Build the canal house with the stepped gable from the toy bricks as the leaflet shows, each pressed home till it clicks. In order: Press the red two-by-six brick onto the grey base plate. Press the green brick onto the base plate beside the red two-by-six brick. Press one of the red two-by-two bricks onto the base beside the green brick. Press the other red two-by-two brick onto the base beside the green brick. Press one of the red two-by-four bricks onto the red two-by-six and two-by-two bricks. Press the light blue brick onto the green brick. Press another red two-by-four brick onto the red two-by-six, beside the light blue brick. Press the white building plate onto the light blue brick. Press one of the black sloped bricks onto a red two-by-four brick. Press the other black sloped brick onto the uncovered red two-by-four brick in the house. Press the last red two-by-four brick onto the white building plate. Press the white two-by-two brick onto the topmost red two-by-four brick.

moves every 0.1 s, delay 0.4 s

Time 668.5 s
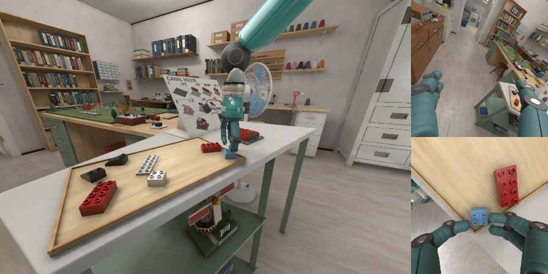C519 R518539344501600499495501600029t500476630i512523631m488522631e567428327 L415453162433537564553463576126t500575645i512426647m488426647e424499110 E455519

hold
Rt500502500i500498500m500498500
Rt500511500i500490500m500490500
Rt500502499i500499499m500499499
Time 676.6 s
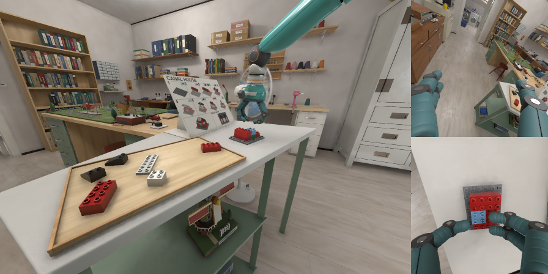C519 R544529385501599511439492578029t500476630i512522631m488523631e586437325 L415453162433537564553463576126t500575645i512426647m488426647e424498110 E455519

R485495489520503503500e518525491
R482497484520505506500e513517492
R474496479519507510500
R464497473511509513500
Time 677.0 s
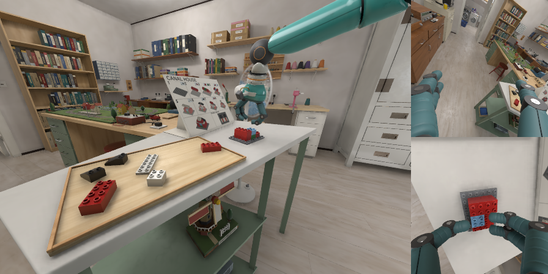C519 R540528382498596529441476577029t500476630i512522631m488523631e600456322 L415453162433537564553463576126t500575645i512426647m488426647e424498110 E455519

R459498471501509514500
R466500477494508511500
R477501484491507507500e485498511
R481502487490506505500e493523510
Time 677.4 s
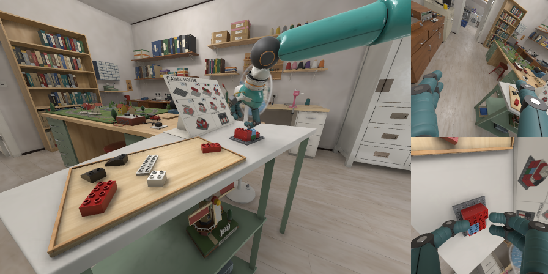C519 R530526375493583555452449571029t500476630i512522631m488523631e602460321 L415453162433537564553464576126t500575645i512426647m488426647e424499111 E455519

R481504487487505503500e489536512 Le500500500
R480504488481505500500
R478505488476505496500
R477507487474505494500e461531520
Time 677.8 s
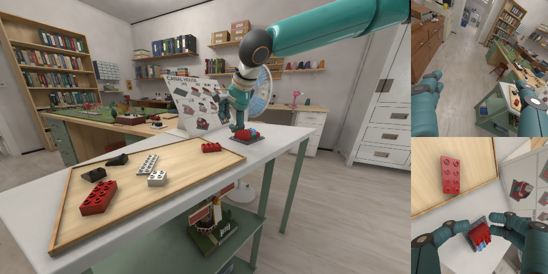C519 R517526366487586550468449580029t500476630i512522631m488523631e596460327 L415453162433537564553463576126t500575645i512426647m488426647e424498111 E455519

R479510488476504493500e460525517
R484517491482503494500
R489520494489503496500
R495512497
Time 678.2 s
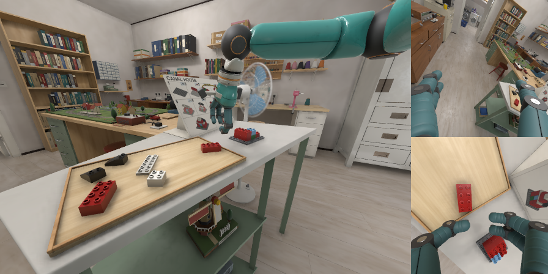C519 R508528359492597523475476594029t500476630i512522630m488523631e584475334 L415453162433537564553464576126t500575645i512426647m488426647e424498110 E455519

hold
hold
R500507501501499500500
R500513502501498499500
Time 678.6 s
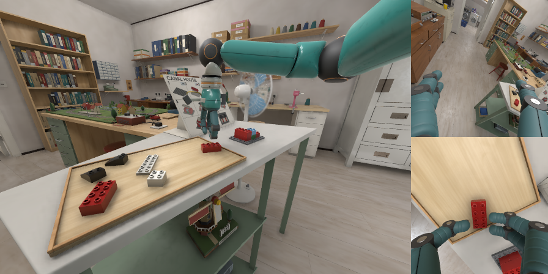C519 R502535355500600500478500598029t500476630i512522631m488523631e574483337 L415453162433537564553464576126t500575645i512426647m488426647e424498110 E455519

R500514501500498499500
R500510501
R500507500
R500505500
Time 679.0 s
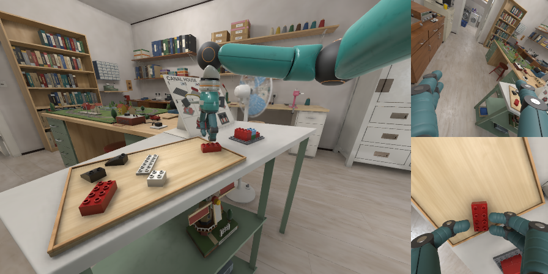C519 R502537355501600501477500597029t500476630i512522631m488523631e574484337 L415453162433537564553463576126t500575645i512426647m488426647e424498110 E455519

hold
hold
Rt500505500i500496500m500496500
Rt500511500i500489500m500489500
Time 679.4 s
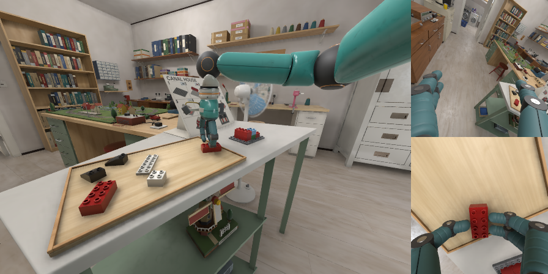C519 R502541356501600500476500597029t500476630i512522631m488523631e573485337 L415453162433537564553463576126t500575645i512426647m488426647e424498110 E455519

Rt500503499i500498499m500498499
Rt500501500i500498500m500498500
R500500500500499500500t500500498i500497498m500497498
Rt500504497i500494498m500494498
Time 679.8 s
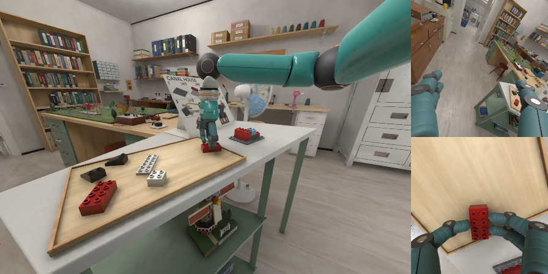C519 R502541356501600500476500597025t500479630i512521631m488521631e573485337 L415453162433537564553463576126t500575645i512426647m488426647e424498110 E455519

Rt500508495i500492496m500491496
Rt500509495
Rt500510494i500492496m500491496
Rt500511494
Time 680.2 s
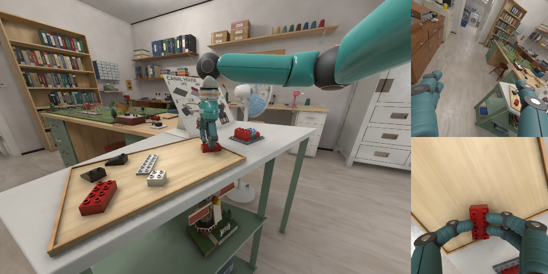C519 R502541356501600500476500597019t500481629i512517630m488517631e573485337 L415453162433537564553463576126t500575645i512426647m488426647e424498110 E455519

hold
hold
R501485501502502501500
R503471502504504502500
R510469507511507506500
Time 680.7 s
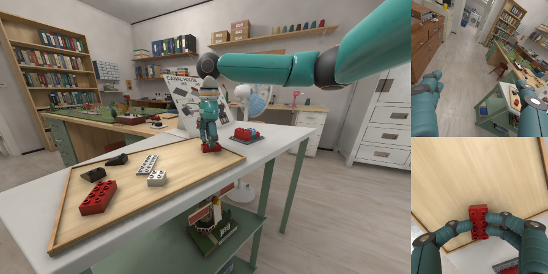C519 R502541356501600500475500597019t500481630i512517630m488517630e573485337 L415453162433537564553463576126t500575645i512426647m488426647e424498110 E455519

R518477513519510509500
R522483515523512511500
R522488515523513512500
R523491517522514512500
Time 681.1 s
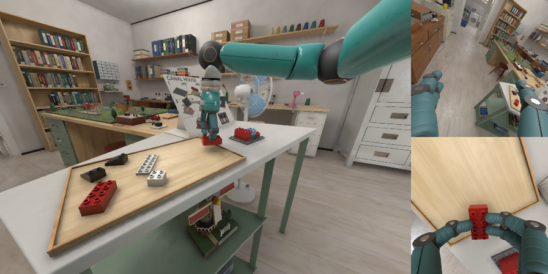C519 R504532357497600509481491598019t500481630i512517630m488517631e578479336 L415453162433537564553463576126t500575645i512426647m488426647e425498110 E455519

R525493520520516511500e515435481
R526494521512518510500e493417484
R526495522504519509500e479425486
R530495527501521509500
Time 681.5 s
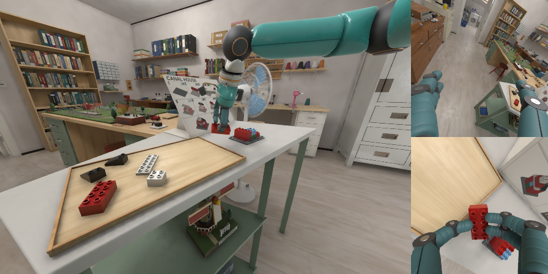C519 R513526365486589543505457590019t500481630i512517630m488517631e594463328 L415453162433537564553463576126t500575645i512426647m488426647e424498110 E455519

R534498530499524510500
R534497531494523509500
R532499529486521506500
R526499526481517504500
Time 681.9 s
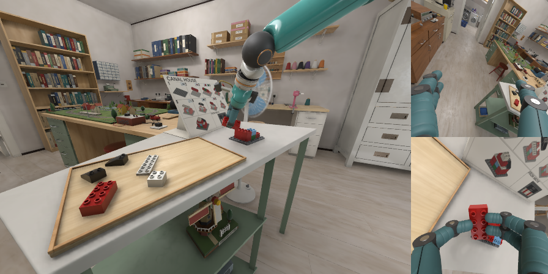C519 R525524375489582557535450579019t500481630i512517630m488517631e590434322 L415453162433537564553463576126t500575645i512426647m488426647e425499111 E455519

R520500522478514502500
R520501519476512502500e518566518
R521504518475510501500e508577521
R520508517476509501500
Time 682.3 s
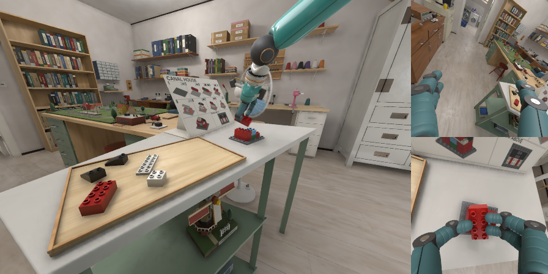C519 R539523388498590544563467570019t500481630i512517630m488517631e589432321 L415453162433537564553463576126t500575645i512426647m488426647e424498111 E455519

R515514516480508500500
R512518512486507499500
R508510506494504499500
R504503502
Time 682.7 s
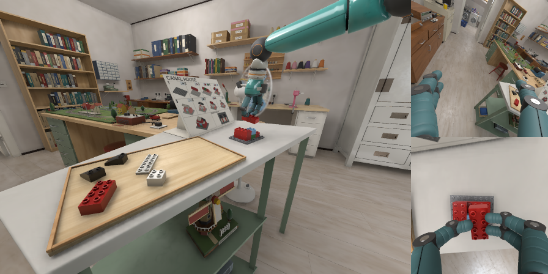C519 R547524395499599510574494567019t500481630i512517630m488517631e592460329 L415453162433537564553463576126t500575645i512426647m488426647e424498110 E455519

hold
hold
R499506501
R498511501501499499500
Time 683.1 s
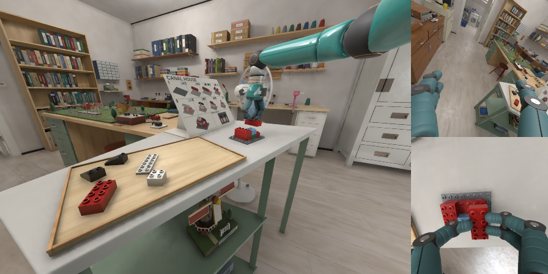C519 R550529398499600497578503562019t500481630i512517630m488517631e585469333 L415453162433537564553463576126t500575645i512426647m488426647e424498110 E455519

R498514500
R498512499500500500500
R499510499
R500506500
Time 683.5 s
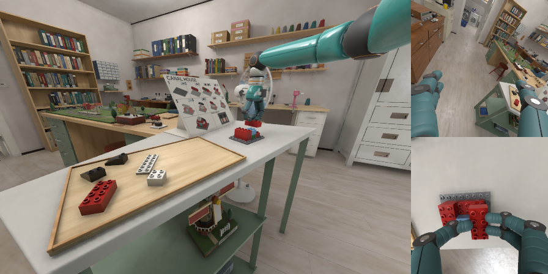C519 R550532398500600498578501563019t500481630i512517630m488517631e585470334 L415453162433537564553464576126t500575645i512426647m488426647e424498110 E455519

R501503499
R502502498
R500503499
R498505502
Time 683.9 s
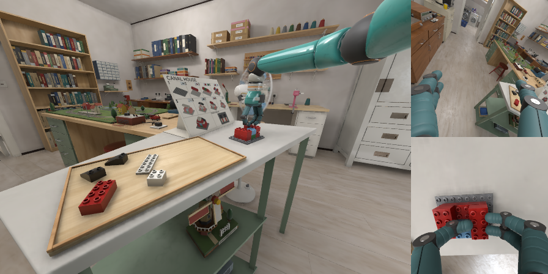C519 R549536398500600498578501563019t500481630i512517630m488517631e585472334 L415453162433537564553463576126t500575645i512426647m488426647e424498110 E455519

R499512501501500501500
R500519498502500502500
R502518497
R501516498
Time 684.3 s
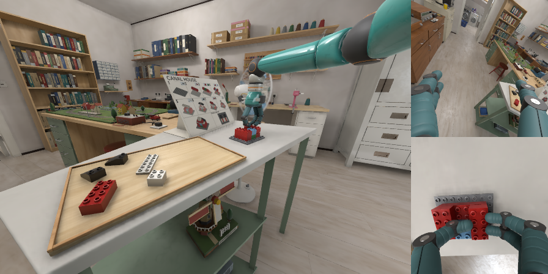C519 R549536398500600498578501562019t500481629i512517630m488517630e585472334 L415453162433537564553463576126t500575645i512426647m488426647e424498111 E455519

hold
R501515498
R501514498
R501508499498500499500
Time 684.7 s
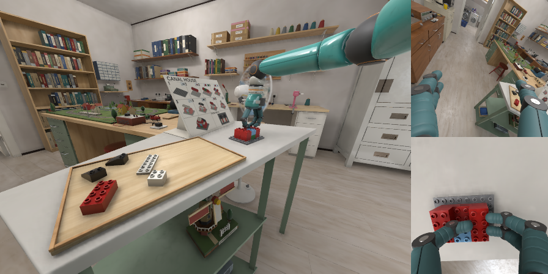C519 R549538398498600501578501563020t500481628i512517629m488518629e587473333 L415453162433537564553463576126t500575645i512426647m488426647e424498111 E455519

R501502499497500498500t500508498i500493498m500492499
R501500500t500503499i500497499m500497499
R501498500498500499500t500499499i500501500m500501499
Rt500498499i500502500m500503499
Rt500498499
Rt500498500i500503500
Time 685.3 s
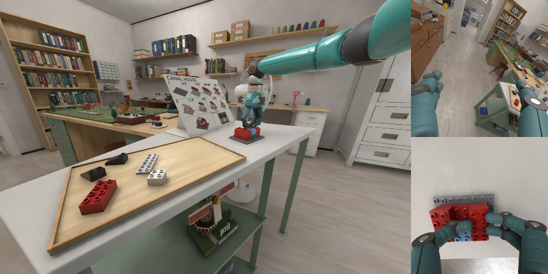C519 R549537398500600498578501563019t500481629i512517630m488517630e585473333 L415453162433537564553464576126t500575645i512426647m488426647e424498110 E455519

Rt500499501i500503500m500502501
hold
Rt500499501
R499498499t500498501i500502500m500502500
R495487496502497500500m500502501
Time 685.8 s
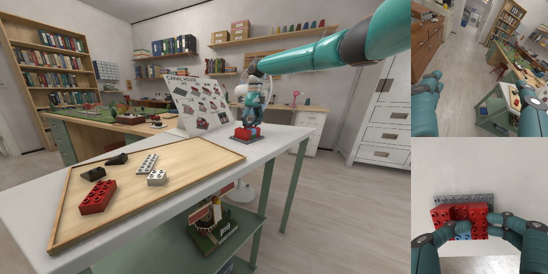C519 R550537398500600497578501563025t500478628i512521630m488520630e585473334 L415453162433537564553463576126t500575645i512426647m488426647e424498110 E455519

R490476493504494500500
R480477485510489500500
R471485478516484500500
R469491475519481499500
R470494475520481499500
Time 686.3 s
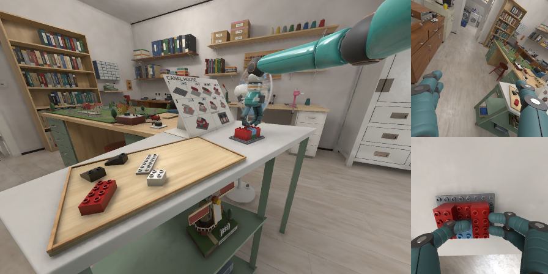C519 R548533396501600499576500565029t500476629i512522630m488522630e587469333 L415453162433537564553464576126t500575645i512426647m488426647e424498110 E455519

R471497476521480499500
R471498476520479498500
R471499476518478496500
R471499477516477495500
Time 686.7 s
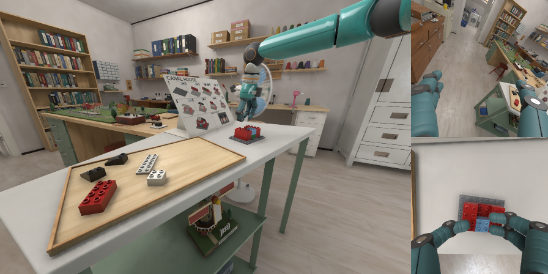C519 R537527388499597523559481579029t500476629i512523630m488522631e594454327 L415453162433537564553463576126t500575645i512426647m488426647e424498110 E455519

R471500478513475493500
R470499478509474491500e502531508
R470500478506474490500
R470500478504474489500
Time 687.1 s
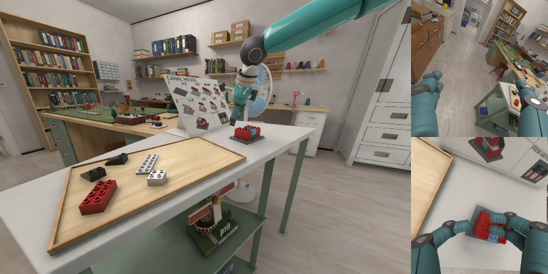C519 R524525379492587549531455584029t500476629i512523630m488523631e594446325 L415453162433537564553463576126t500575645i512426647m488426647e424498110 E455519

R470502478503474488500
R470501479503474489500
R470502478504474489500
R470502478505473489500
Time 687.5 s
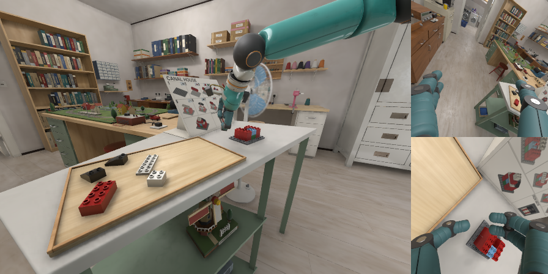C519 R511525369482582555491443582029t500476629i512523630m488522631e593460329 L415453162433537564553463576126t500575645i512426647m488426647e424499110 E455519

R470502478504473489500
R470502478502474489500
R470503478498475488500
R470503480494476486500
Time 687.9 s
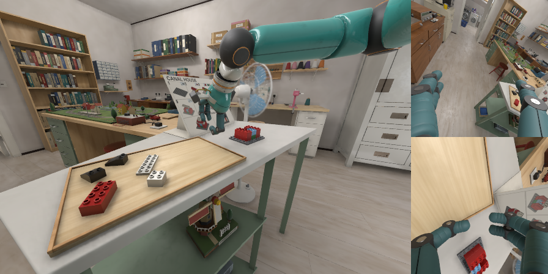C519 R498526359475582551452444567029t500476629i512523630m488523631e586471333 L415453162433537564553463576126t500575645i512426647m488426647e424499110 E455519

R470503481491476485500
R471504481489477484500
R471505480488479484500
R470506480487480484500
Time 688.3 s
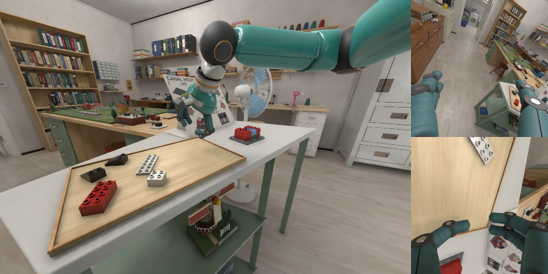C519 R485527350472587541421455542029t500476629i512523630m488522631e573479338 L415453162433537564553464576126t500575645i512426647m488426647e424498110 E455519

R468510480487481485500
R468513480489482487500
R475520483493485491500
R484524489496489494500
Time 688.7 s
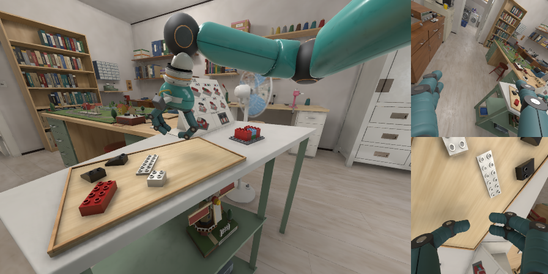C519 R473529341484597518403481518029t500476629i512523630m488523631e552483341 L415453162433537564553464576126t500575645i512426647m488426647e424498110 E455519

R493517495
R498505499500498500500
R500500500
hold
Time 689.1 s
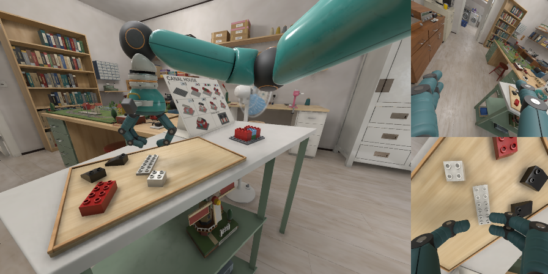C519 R461536333499600501400500494029t500476629i512523630m488523631e534488339 L415453162433537564553463576126t500575645i512426647m488426647e425498111 E455519

R500502500
R501507500499500500500
R501512499
R500512499
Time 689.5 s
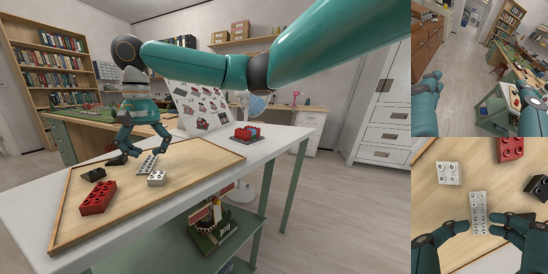C519 R460539332501600501400501491029t500476629i512523630m488523631e533488339 L415453162433537564553464576126t500575645i512426647m488426647e424499110 E455519

R500509500
R500506500
R500504500500499500500
R500502500
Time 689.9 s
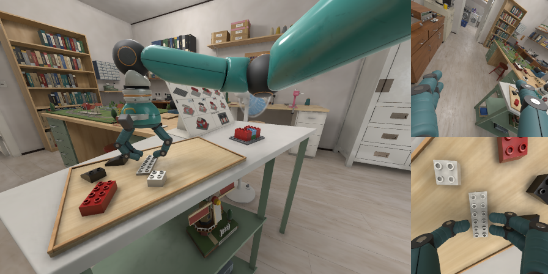C519 R460542332501600500400501491029t500476629i512523630m488523631e534490338 L415453162433537564553463576126t500575645i512426647m488426647e424499110 E455519

hold
Rt500505500i500496500m500495499
Rt500511500i500489500m500489499
Rt500503499i500499500m500498499
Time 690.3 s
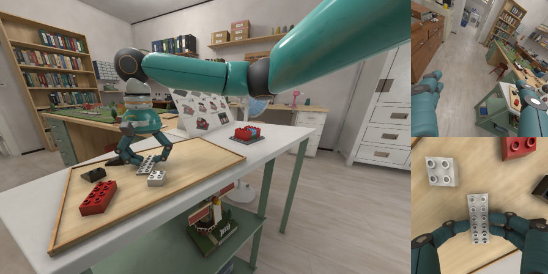C519 R460545332501600500400501490029t500476629i512523630m488523631e534491338 L415453162433537564553463576126t500575645i512426647m488426647e424499111 E455519

Rt500501500i500498500m500498500
Rt500500498i500498499m500498499
Rt500504497i500494498m500494498
Rt500508495i500492496m500492496
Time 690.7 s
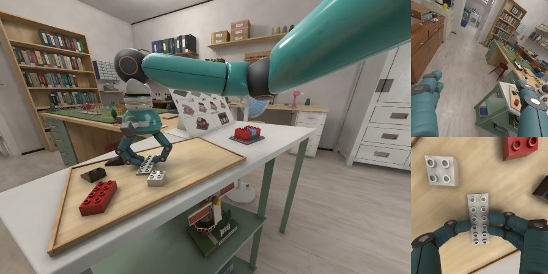C519 R460545332501600500401501490019t500482630i512518631m488517631e534491338 L415453162433537564553463576126t500575645i512426647m488426647e424499111 E455519

hold
Rt500510495i500492496m500491496
Ri500492497m500491497
hold
hold
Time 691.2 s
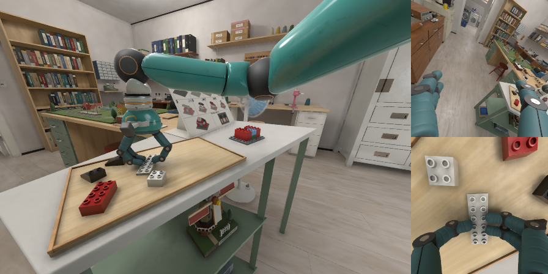C519 R460545332501600500400501490019t500481629i512517630m488517630e534491338 L415453162433537564553463576126t500575645i512426647m488426647e424499110 E455519

hold
R502485501500501500500
R505469503502503502500
R517465510507505508500
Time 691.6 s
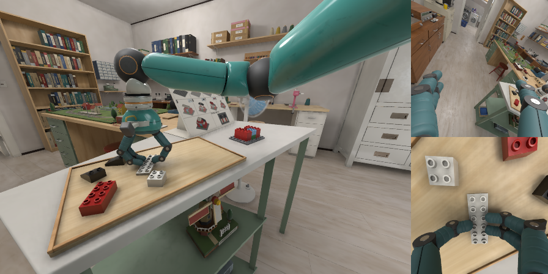C519 R460545332501600500400501490018t500481629i512516631m488516631e534491338 L415453162433537564553463576126t500575645i512426647m488426647e424499111 E455519

R530471517511507513500
R537479521515509516500e564481504
R538486522518511517500e566480498
R539490522519512517500
